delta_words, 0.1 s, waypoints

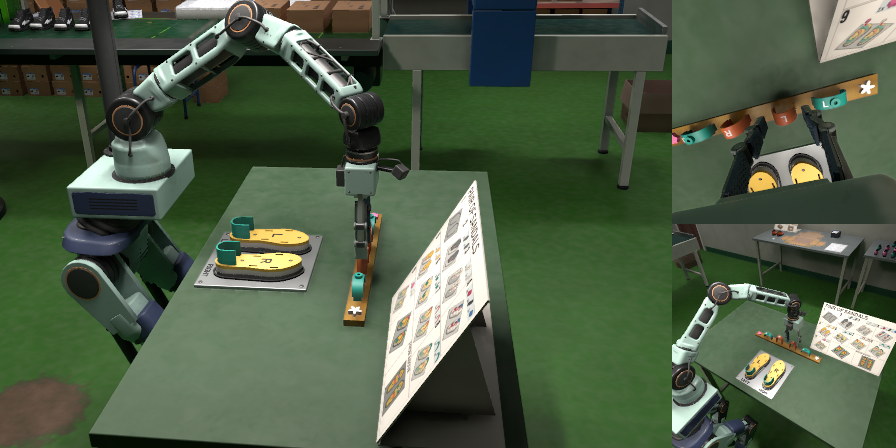R 38 710 1390, 0 100 0, -13 0 -99, 62. Base. Camera 1616, -1 43 90, 100 3 0

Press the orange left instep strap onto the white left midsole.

R down 25 away 1 tipaway 0 B500500500
